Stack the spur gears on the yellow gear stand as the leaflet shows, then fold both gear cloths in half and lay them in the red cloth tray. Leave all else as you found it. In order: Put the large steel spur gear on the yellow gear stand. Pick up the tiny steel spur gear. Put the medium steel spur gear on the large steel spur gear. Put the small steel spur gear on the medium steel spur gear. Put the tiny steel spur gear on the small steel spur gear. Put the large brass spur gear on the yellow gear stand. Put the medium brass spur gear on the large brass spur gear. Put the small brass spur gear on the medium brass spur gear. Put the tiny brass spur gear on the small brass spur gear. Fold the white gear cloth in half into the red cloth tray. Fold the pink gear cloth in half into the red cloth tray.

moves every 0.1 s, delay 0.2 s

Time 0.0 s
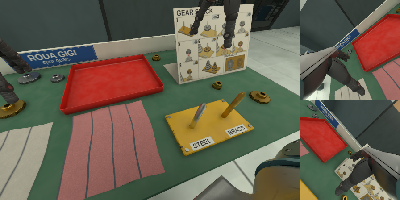C548 R539523338500600500452500588096t515488623i521606624m504606625e614498286 L426534301500600500548500412096t515512623i521394624m504394625e387509231

hold
L500501500
R500501500
Re501496500 Le500497498
Re502493499 Le500495497
R500500500e502492499 L500500500e501494497
Re502492500 Le500495496
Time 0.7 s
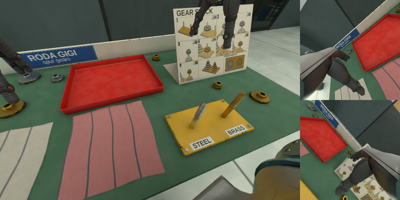C548 R539524338500600500452500588096t515488623i521606624m504606625e614499286 L426535301500600500548500412096t515512623i521394624m504394625e387509231

Re503489499 Le501493496
Re503487498 L500501500e501491495
R500501499e503486498 Le501491494
Re503486499 Le501490494
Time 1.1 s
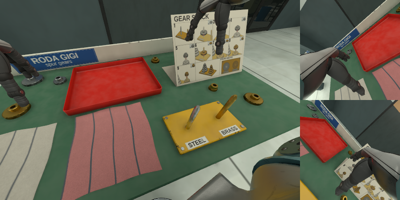C548 R538530341500600500452500588096t515488623i521606624m504606625e613500288 L425541304500600500548500412096t515512623i521394624m504394625e386512232

Re503484499 L500501500e502489494
Re503482499 Le502488494
Re502481499 Le502488494
Re502481499 Le502488494
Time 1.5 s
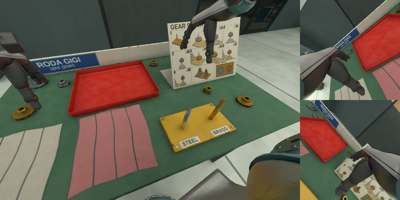C548 R535538345500600500452500588096t515488623i521606624m504606625e612502292 L422549308500600500548500412096t515512623i521394624m504394625e384516234

Re501481499 Le503488494
Re501481499 Le503488495
Re501481500 Le503488495
Re500480500 L500500500e503488495
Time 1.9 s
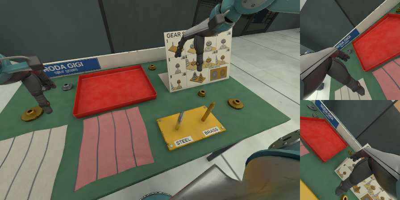C548 R533548349500600500452500588096t515488623i521606624m504606625e611503296 L420559313500600500548500412096t515512623i521394624m504394625e383520236

Re500480500 Le503488495
Re499481501 Le503488496
Re499482501 L500500500e503488496
R501499500e499484501 Le503490497
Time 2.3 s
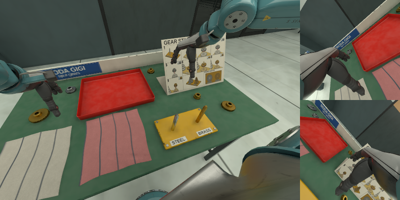C547 R531558353500600500452500588096t515488623i521606624m504606625e608504300 L418569317500600500548500412096t515512623i521394624m504394625e382524238

Re499486501 L500499499e503491497
Re499488501 Le502492498
Re499490501 Le502494498
Re499492501 Le502495499
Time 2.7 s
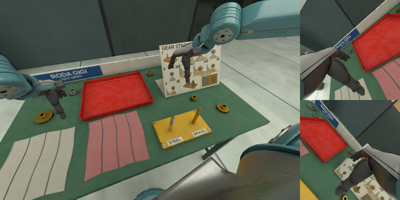C547 R529566356500600500452500588096t515488623i521606624m504606625e606505303 L416577320500600500548500412096t515512623i521394624m504394625e382528240

R500499500 L501499500
Re500496500 Le501497500
hold
hold
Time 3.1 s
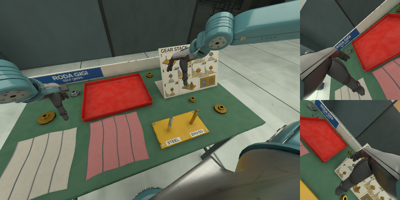C547 R528569358500600500452500588096t515488623i521606624m504606625e605505305 L415581321500600500548500412096t515512623i521394624m504394625e382530241

hold
hold
hold
B501501494
B503504484
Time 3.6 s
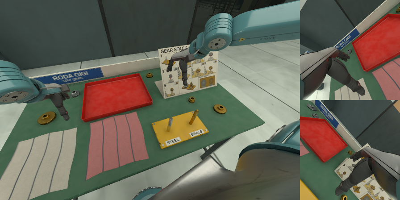C548 R528570358500600500452500588096t515488623i521606624m504606625e605505306 L415581321500600500548500412096t515512623i521394624m504394625e382530241

B505506472
B507509460
B509511450
B511513441
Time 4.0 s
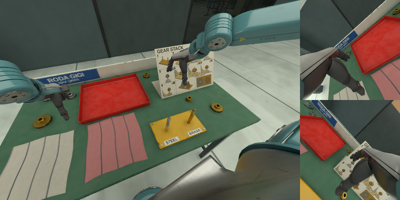C547 R528570358500600500452500588096t515488623i521606624m504606625e605505306 L415581321500600500548500412096t515512623i521394624m504394625e382530241

B512514434
B513515429
B514515426
B514515425
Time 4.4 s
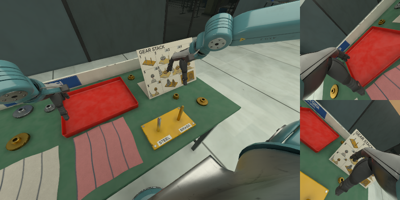C548 R528570358500600500452500588096t515488623i521606624m504606625e605505305 L415581321500600500548500412096t515512623i521394624m504394625e382530241

B514516427
B513515430
B512514435
B511512442
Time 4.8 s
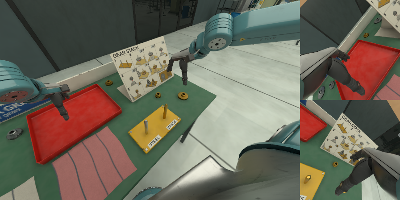C548 R528570358500600500452500588096t515488623i521606624m504606625e605505305 L415581321500600500548500412096t515512623i521394624m504394625e382530241

B509510451
B507508461
B505506472
B503504484
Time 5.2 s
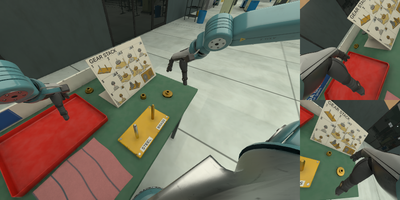C548 R528570358500600500452500588096t515488623i521606624m504606625e605505305 L415581321500600500548500412096t515512623i521394624m504394625e382530241

hold
hold
hold
hold
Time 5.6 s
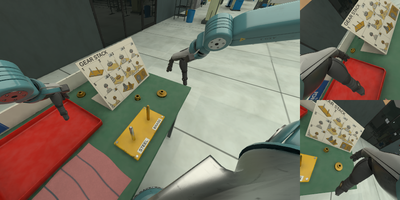C548 R528570358500600500452500588096t515488623i521606624m504606625e605505305 L415581321500600500548500412096t515512623i521394624m504394625e382530241

hold
hold
Li501500500
Lm501500500
Li502500500m502500500
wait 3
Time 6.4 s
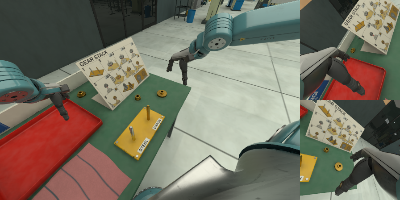C548 R528570358500600500452500588096t515488623i521606624m504606625e605505306 L415581321500600500548500412096t515512623i523395624m506394625e382530241

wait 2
L486503490500497500500t500496501i500507501m500504500
L471507479501495499500t500491501i500513501m500510500
L460510472502493499500t500489501i501514500m500512500
L457511469501492499500t500487500i501511500m500512500
L456511468501491499500t500488500i500512500m500512500e485505454
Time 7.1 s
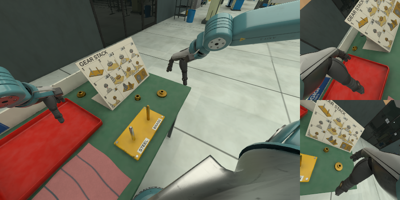C548 R528570358500600500452500588096t515488623i521606624m504606625e604505305 L409582317501600501552500414092t515507624i523403626m506399625e379531235

L455511468501492498500t500488500i500513500m500512500e489504455
L455511468501492499500t500488500i500511500m500512500e492505456
L455511468501491499500t500489500i500505500m500511500e495506457
L455511468501491499500t500497500i500503500m500505500e498505458
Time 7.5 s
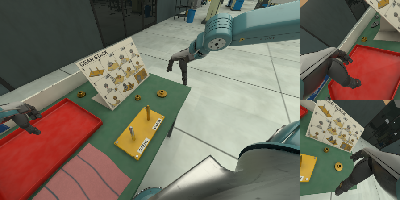C548 R528570358500600500452500588096t515488623i521606624m504606625e605505306 L390587303502600503562501421060t515492624i524419625m506415625e372534216

L455511468501492499500t500497500i500501500m500503500
L455511468502492499500t500499500i500502500
L455511469502491499500t500490499i499505500m500506499
L456510469501491499500t500498500i500501500m500501500
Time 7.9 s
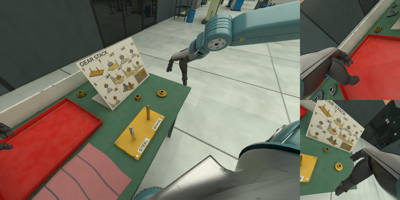C547 R528570358500600500452500588096t515488623i521606624m504606625e605505306 L371592290504600506571501430044t515484625i524425625m506424625e371537198

L456510468501492499500i500498500
L455511468501492499500
L455511468502491499500t500502500
L455511468502491499500
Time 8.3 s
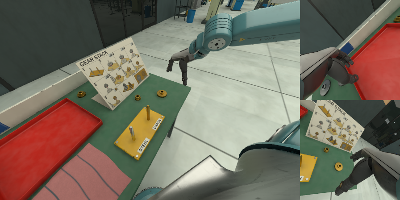C548 R528570358500600500452500588096t515488623i521606624m504606625e605505306 L352597276505600508579502439038t515479624i524427625m506426625e374538184

L455510468501491499500
L455510468501492499500
L456511468502492499500
L456511468502491499500
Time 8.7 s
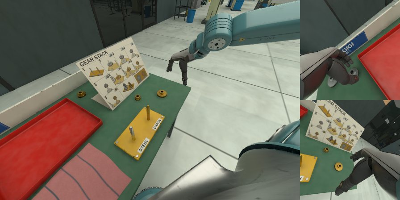C547 R528570358500600500452500588096t515488623i521606624m504606625e605505306 L332601262505599511587501450041t515481624i524425625m506426625e376539177

L455511468501491500500
L455510469501492500500
L457510470501492499500
L464508474501493500500
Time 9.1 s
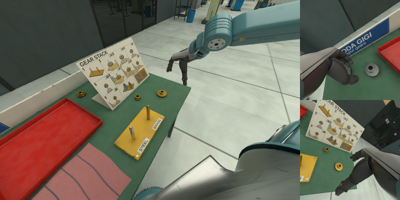C547 R528570358500600500452500588096t515488623i521606624m504606625e605505306 L313606248506599514592500462041t515481624i524425625m506426625e376539176

L472507480501494500500
L485504489
L495501497
hold
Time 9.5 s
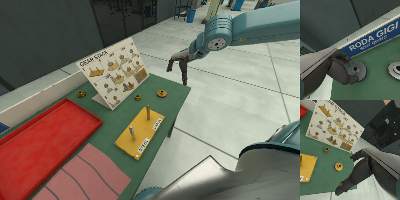C547 R528570358500600500452500588096t515488623i521606624m504606625e605505306 L297610237505598517596500471041t515481624i524425625m506426625e375541181

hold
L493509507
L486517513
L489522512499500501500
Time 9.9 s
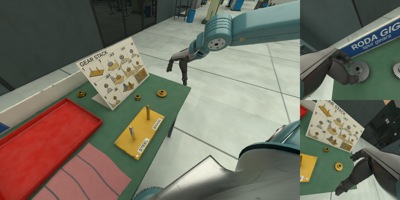C548 R528570358500600500452500588096t515488623i521606624m504606625e605505306 L296610236505598517596500472041t515481624i524425625m506426625e374542182

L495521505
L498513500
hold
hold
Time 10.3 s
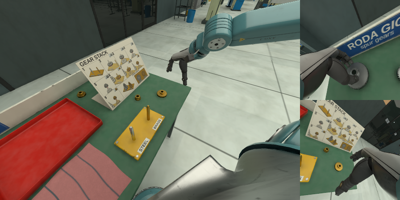C548 R528570358500600500452500588096t515488623i521606624m504606625e605505305 L292618240505599516596500472041t515481624i524425625m506426625e373547192

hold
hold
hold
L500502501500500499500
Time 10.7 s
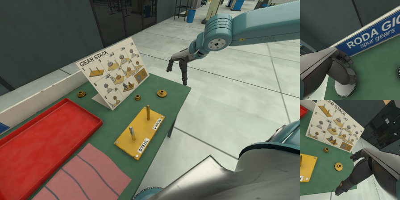C548 R528570358500600500452500588096t515488623i521606624m504606625e605505306 L292619240504599516596501472041t515481624i524425625m506426625e373548193

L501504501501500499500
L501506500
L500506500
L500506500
